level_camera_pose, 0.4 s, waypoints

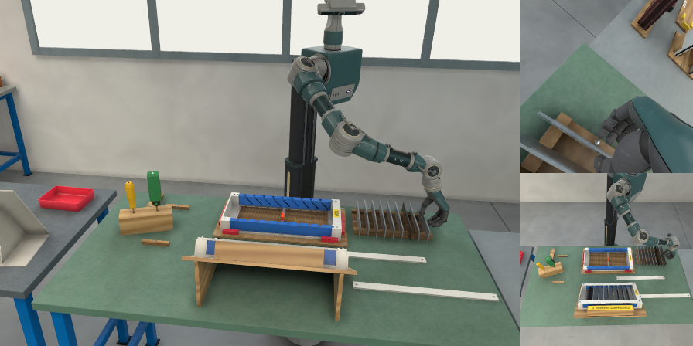R 637 884 1446, -34 94 4, 93 34 -13, 22, tips 11 23 124, 21 60 125, 4 60 125, -12 68 121, -28 70 109. Base. Camera 926, 0 43 90, 100 0 0
R659721612466594504593534487022t500500500i500500500m500500500r500500500l500500500 B500500500

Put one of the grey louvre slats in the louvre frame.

R659721612466594504593534488000t502513500i499486495m501485492
